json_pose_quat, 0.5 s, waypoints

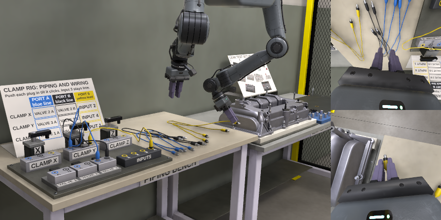R 112 -195 62, -56 -22 -80, -37 93 0, 12. L 184 173 225, 22 -7 -97, 31 95 0, 20. Base. Camera -923 1409 537, 67 -71 -22, -73 -69 2
{"right": {"position": [0.112, -0.195, 0.062], "rotation": [0.314, 0.177, -0.931, 0.057], "gripper": 0.012}, "left": {"position": [0.184, 0.173, 0.225], "rotation": [0.113, 0.154, 0.981, -0.018], "gripper": 0.020}, "base": [0.000, 0.000, 0.000]}

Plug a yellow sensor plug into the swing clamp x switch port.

{"right": {"position": [0.187, -0.123, 0.140], "rotation": [0.070, 0.328, -0.942, -0.008], "gripper": 0.000}, "left": {"position": [0.184, 0.174, 0.225]}}
